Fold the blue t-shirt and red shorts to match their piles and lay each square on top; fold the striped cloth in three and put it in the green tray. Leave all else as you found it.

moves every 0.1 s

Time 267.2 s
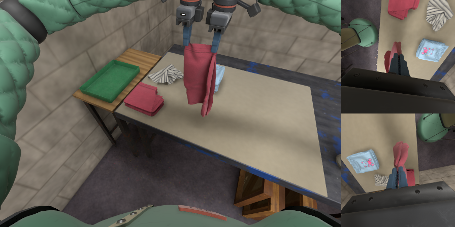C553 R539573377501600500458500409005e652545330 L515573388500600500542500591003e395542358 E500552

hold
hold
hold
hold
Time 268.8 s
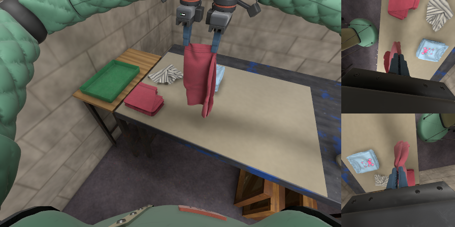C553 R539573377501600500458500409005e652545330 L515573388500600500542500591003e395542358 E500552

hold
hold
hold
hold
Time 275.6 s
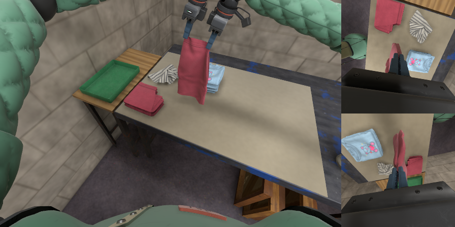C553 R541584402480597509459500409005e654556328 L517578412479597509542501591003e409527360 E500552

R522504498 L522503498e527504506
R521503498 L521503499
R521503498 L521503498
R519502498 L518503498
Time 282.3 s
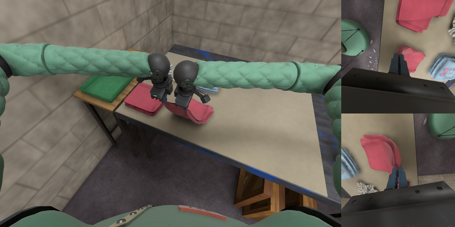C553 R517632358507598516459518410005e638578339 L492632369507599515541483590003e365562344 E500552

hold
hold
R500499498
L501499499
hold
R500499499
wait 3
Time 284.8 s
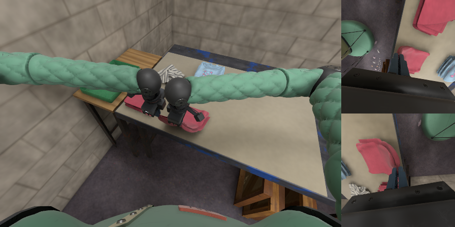C553 R510635341508598516459518410005e631583343 L486635352507599515541483590003e358564338 E500552

hold
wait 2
R502498501499500501500 L501497501499500500500
R503497504498500501500 L503496503498500501500
R505496506497500501500 L505496505497500501500
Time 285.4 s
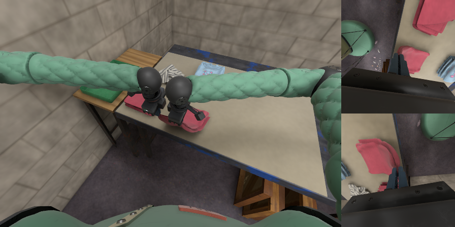C553 R511635342507599514459516410005e632583342 L486635353507599514541485590003e358564339 E500552

R505495506497500502500 L506495507497500501500
R506494508496500502500 L506495508496500502500
R506494509496500502500 L507495509496500502500
R507495510495500502500 L508495510495501502500
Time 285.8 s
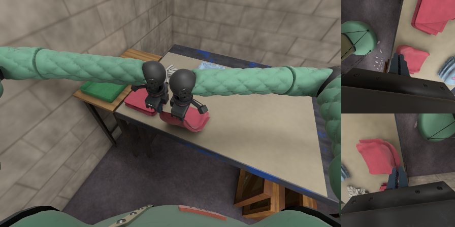C553 R513633345504599509458510410005e636581340 L488633356504600509541490591003e362563342 E500552

R507496511495500503500 L507495511495501503500
R508496513494500503500 L508496512494500503500
R509497513494500503500 L509497513494500503500
R509498514494501503500 L509498515494500503500
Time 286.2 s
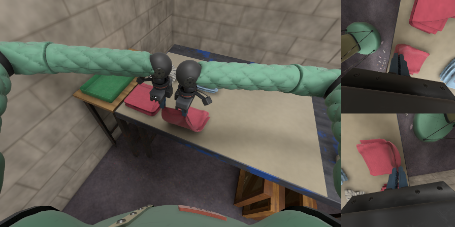C553 R516632350501600502458502409005e640581336 L491632361501600501542498591003e367562345 E500552

R509498516494501503500 L510499517494501503500
R510499517494500503500 L510499518494500503500e521501512
R510499518493500503500 L511499518494500503500e523498513
R510499519493500504500 L511499519493500503500e525500513
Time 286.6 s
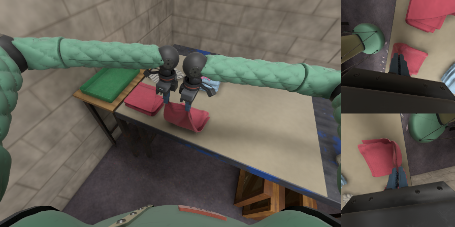C553 R519632357497600493458492410005e644581333 L495632368496600492542509590003e375561350 E500552

R511499519493501504500 L511500520493501503500
R512501519493501503500 L511501520493501503500
R511502520493500503500 L511502520494500503500
R510505520494500503500 L511505520494500503500
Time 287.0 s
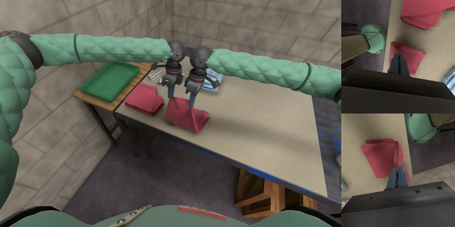C553 R525633366491598481458479412005e647581330 L500633378491598481542521588003e385561354 E500552

R510507520494500503500 L510507520494500503500
R510510519494501503500e498505500 L511510519494501503500
R510511519494501503500 L511511519494501503500
R510511519494501503500 L510512519494500503500
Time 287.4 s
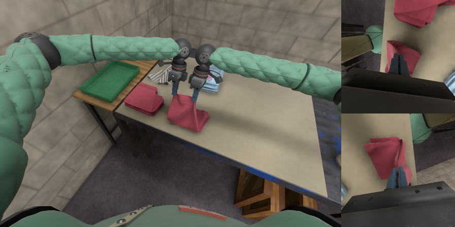C553 R529637375487595473458470414005e647583329 L505637386487595472542531585003e395564358 E500552

R510512518494500503500 L509512518495500503500
R509512517495500502500 L509513517495500502500
R509514516495500502500 L509514517496500502500e531510507
R508515515496500502500 L509516515496501502500
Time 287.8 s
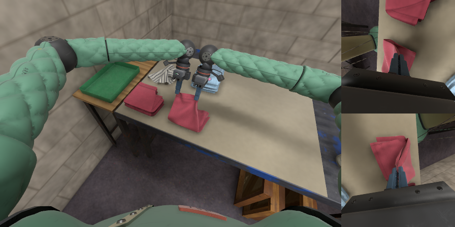C553 R533643382483592465459461417005e646586329 L509644394483592465540539583003e405568360 E500552

R508516515496501502500 L508516514496501502500
R507516513496501502500 L507517513496500502500
R506517512496500502500 L507516513497500502500
R505516510497500502500 L505516510497500502500
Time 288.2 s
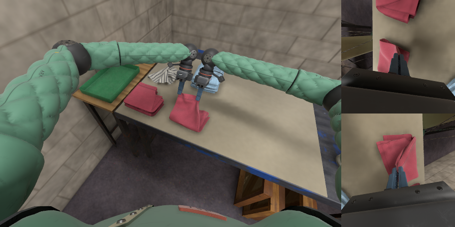C553 R537651388480589460460455420005e644590329 L512651400480589459540545580003e415573362 E500552

R504515509498500501500 L504516508
R504515507498500501500 L503516507499500501500
R503516506e490507506 L504515506
R503515506 L503515506499500501500e524510501
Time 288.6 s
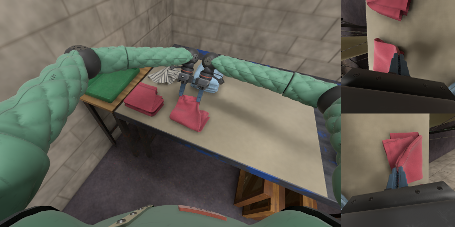C553 R539658391479588457461452421005e643592329 L514658403479588457539548579003e421577362 E500552

R502514506500500500500 L502514505
R502514504499500500500 L502513504
R502513503 L501513503500500500500
R501510502 L501511502
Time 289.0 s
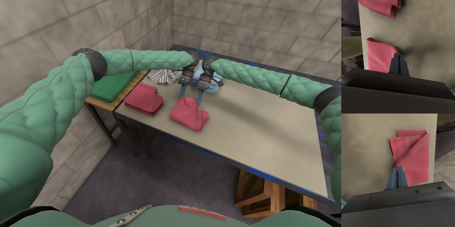C553 R540664394479587456461451422005e641594330 L515664406478587456539549578003e425579362 E500552

R501509502499500501500 L501509501499500500500
R500508501 L501508501
R500506501 L500507501
R500503500
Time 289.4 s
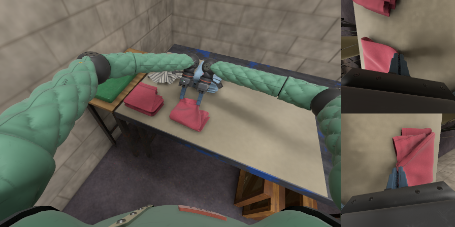C553 R540668395478587455462450422005e640596330 L516668407478587455538550577003e428582362 E500552

L499500499
hold
hold
hold
hold
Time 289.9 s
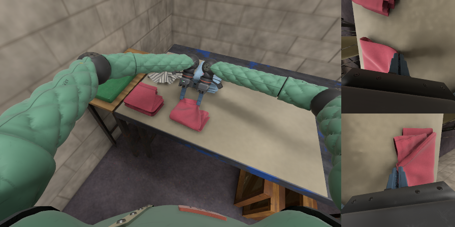C553 R541669395478587455462450422005e640597330 L516669407478587455539550578003e428582362 E500552

R499500500498500500500 L500500500499500501500
R500502501497500501500 L500502500497500501500
R500503501497500502500 L500503501497500501500
R500502501498500502515 L500502500497500502517
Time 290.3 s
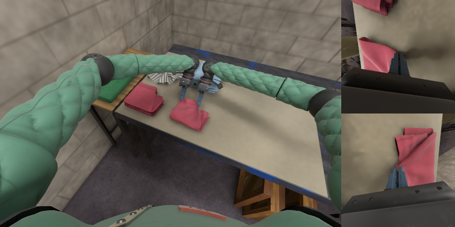C553 R541670396476585452463447424005e639598330 L517670407477585452538553576003e431584361 E500552

R498499498498500501500 L499499498
R497497496 L498498496
R497496495 L496496496
R497496495 L497496495
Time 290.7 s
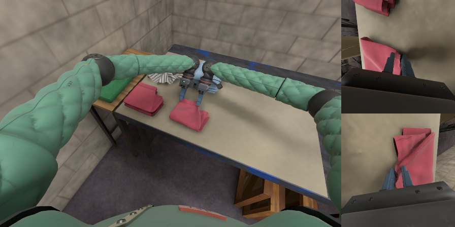C553 R540670395476584451463445425020e638598330 L516670406476584451537555575020e431584361 E500552

L498496496
R499498498 L499498498
hold
hold
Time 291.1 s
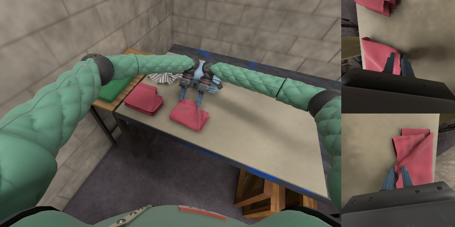C553 R540669394476584451463445425020e639598330 L516669406476584451537555575020e431584361 E500552

hold
R499498499
hold
R498497499 L498497499
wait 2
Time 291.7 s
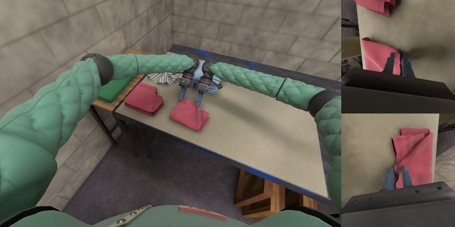C553 R540669394476584451463445425020e638598330 L516669406476584451537555575020e430584361 E500552

L499499498
hold
R500496501 L500496501
R502491505 L502491505
R504486509 L504486508e520495502
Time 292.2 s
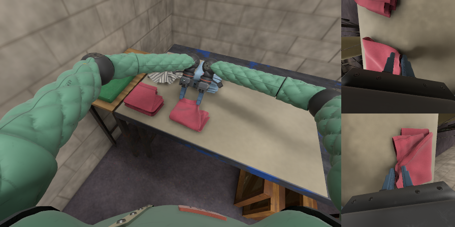C553 R541667396476584451463445425020e638598330 L516667408476584451537555575020e431583362 E500552

R504483510 L504483509
R503481507501500499503 L503480507501500499503
R501481502504500498500 L501482502503500498500
R500480496507501496507e504490501 L498481497507501496507
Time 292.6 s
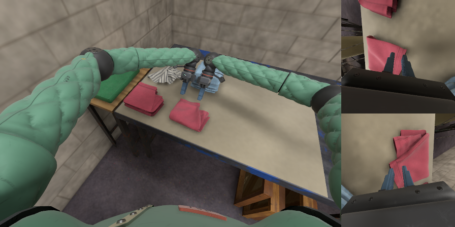C553 R542660398477586454462449423027e639594331 L518660410477586454538552577027e432579362 E500552

R498480488510501495500e509485499 L495480490510501495500
R497480480512500494506e512486496 L492480483512500494506
R496480474513500493500 L489480476513500493500
R495482470513501492506 L488482473513501492506
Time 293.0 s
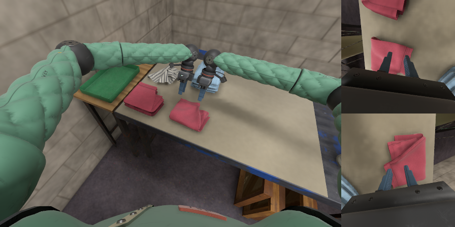C553 R541652390485594470457466416039e646587328 L515652403485594470543534584039e416572362 E500552

R493486466514501492500 L487486470514501492500e458492492
R493491466513500493503 L487491470513500492503e461494491
R494495469512500494500 L488495473511500493500
R494500471510501495503 L488500474510501494503
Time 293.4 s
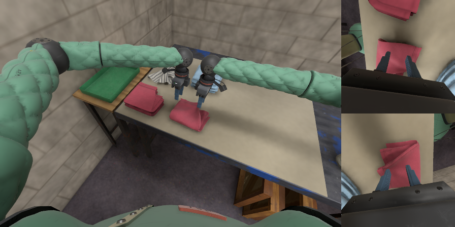C553 R539650378494599488454487412045e652584325 L510650392495599488546513588045e398569359 E500552

R493502471510501495500 L489502474510501495500
R493504472509500495500 L489504475509500496500
R493505473508500495500 L489506475508500496500
R493507474508500496505 L490507477508500496504
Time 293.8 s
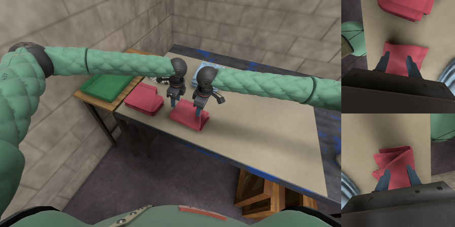C553 R536652367501600501453501412050e653585323 L506652382501600501547499588049e386570354 E500552

R493509475507501496500 L490508478507500496500e482507491
R494510477507501497500 L491509480506501496500e486507492
R494510479506500497500 L492511481506501497500
R495510482505500497500 L493511483506500497503
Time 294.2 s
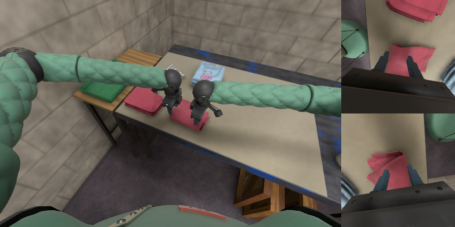C553 R535656359505599509453511413050e653589322 L503656376505599509547490587049e379572351 E500552

R495509485504500497500e494506504 L494509486505500498500
R496506489503500498503e495503504 L495506491503500498500
R497502494
hold
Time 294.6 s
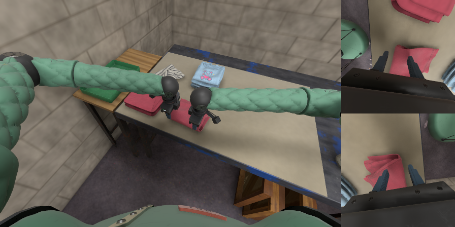C553 R534659355508599514453516413053e652590323 L502659372508599514547484587052e376575349 E500552

hold
hold
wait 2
R499504499 L499504498
R499510499 L499510498
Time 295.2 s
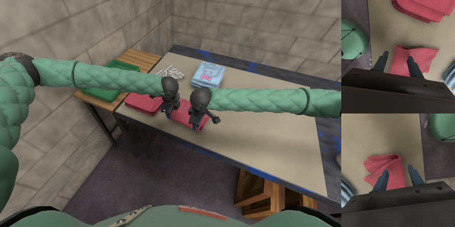C553 R533660355508599514453516413053e652591323 L502660372508599514547484587052e376575349 E500552

R498517499 L500517499
R498520500 L501520500
R498522500 L501522499
R498520500 L501521498500500500500
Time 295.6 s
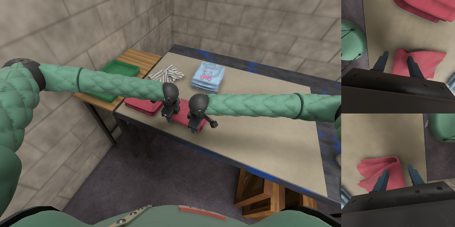C553 R533669355508599514453516413053e650595322 L502669372508599513547485587052e378580348 E500552

R498517499 L500517498
R498513499500500501500 L500513499
R499507499 L499507499e505502502
R499503499 L499503498e504500502
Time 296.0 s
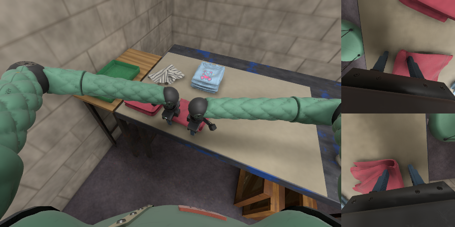C553 R533674356507599514453515413053e650598322 L503674372508599514547484587052e379583348 E500552

L499501499499500501500e503502501
Le502505500
L499501499
R499501499500500499494 L499501499500500500494
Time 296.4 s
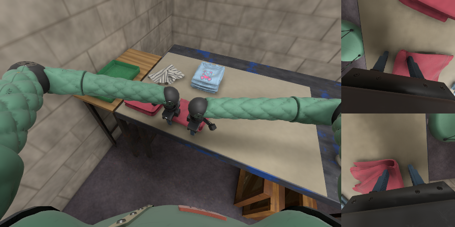C553 R533674356507599513453515413053e650598322 L503674372507599513547485587052e379583349 E500552

R500501500 L499501500
R501501501501500499488 L500501501501500499490
R501501503502500499500 L500501501501500499500
R501500502503500499494 L500501501502500499494
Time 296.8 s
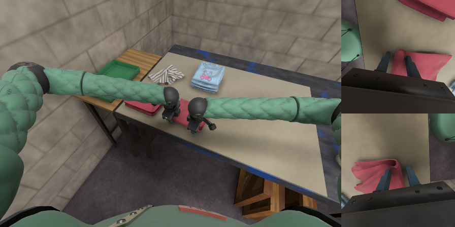C553 R533674357508599515453517413035e650598322 L503674373508599515547483587036e379583348 E500552

R501500502503500499500 L500501502502500499500
R501500501503500498495 L500501501502500499494
R501500502503500498500 L500500502503500499500
R501500502503500498490 L500501502503500498492
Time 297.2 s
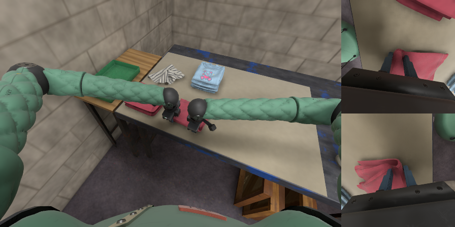C553 R534674358510598519453522414022e649598322 L504674374510598519547478586023e379584348 E500552

R501500503504500498494 L501501502503500498500
R501500502504500497497 L501501502504500498494
R501500502503500498500 L501500502504500498500
R501500503502500499490e497498504 L501501502502500499493
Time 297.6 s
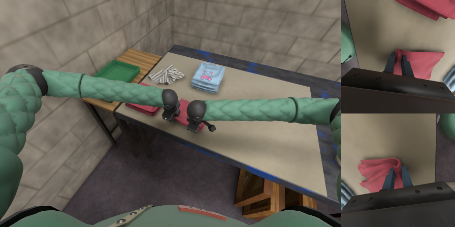C553 R535674359513596523454527415016e649598323 L504673375513596524546473585014e378585347 E500552

R502500504502500499491 L501500503
R502499503501500499492 L502500503500500500493
R502499503500500500494 L502500503500500500493
R502499503500500500494 L502502503
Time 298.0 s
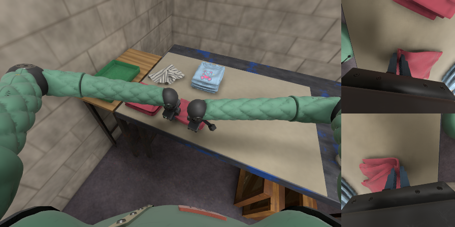C553 R535673360513596525454528415008e649597324 L505673377513596524546473585009e378584348 E500552

R502500502500500500495
hold
hold
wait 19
R501500500 L500501500e503499502
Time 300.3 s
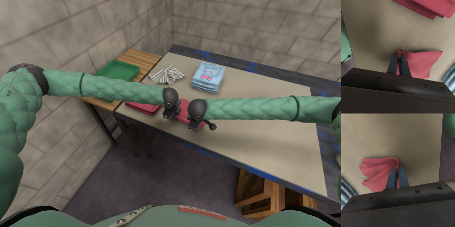C553 R535673361512596525454528415008e649596323 L505673377513596524546473585009e378584348 E500552

R501495500 L500497500e504496503
R501490501499500500500 L500492501499500501500
R501484501498500501500 L500485501498500502500
R501480501497500502500 L500480501498500502500
